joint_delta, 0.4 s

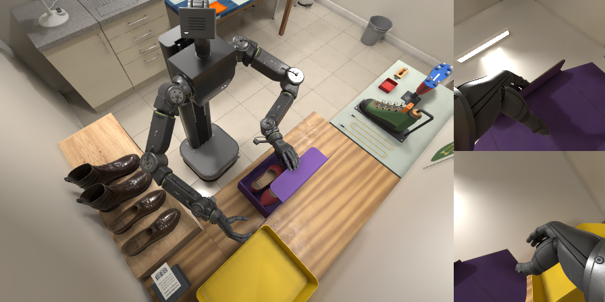R joints 31 54 -29 80 15 6 121, 673 -358 256, 66 75 -6, 74 -63 25, 46, tips 13 11 105, 18 69 105, 3 69 105, -10 69 102, -23 71 92. L joints 78 22 -92 100 -25 -56 101, 626 -74 295, 79 -35 -50, -45 20 -87, 81, tips 13 11 103, 18 -85 106, 3 -90 105, -10 -90 102, -24 -88 86. Torso joints 714. Base. Camera 660 -476 1086, -29 32 -90, 71 71 2

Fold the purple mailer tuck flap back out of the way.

R526410550455507464489499t500500500i500500500m500500500r500499500l500499500 L470497487486458502522499t500500500i500507501m500500500r500500500l500500500 B500500500
